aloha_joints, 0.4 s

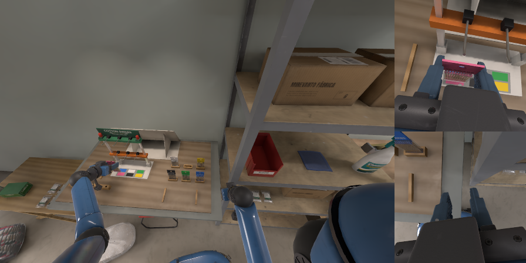R joints 2 -23 134 -1 -82 0, 388 -231 940, 48 -3 -88, -5 -100 1, 31. L joints 28 26 65 40 -58 -56, 695 405 922, 74 -22 -64, -29 -96 0, 49. Torso joints 743. Base. Head -12 44. Camera 111 -16 1673, 71 -15 -69, -20 -98 0
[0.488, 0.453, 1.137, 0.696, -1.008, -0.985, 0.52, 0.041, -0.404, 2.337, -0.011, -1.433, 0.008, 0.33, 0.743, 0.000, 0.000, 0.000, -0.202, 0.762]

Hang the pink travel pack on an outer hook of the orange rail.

[0.479, 0.461, 1.123, 0.689, -0.994, -0.978, 0.42, 0.041, -0.403, 2.336, -0.011, -1.434, 0.007, 0.33, 0.743, 0.000, 0.000, 0.000, -0.201, 0.762]
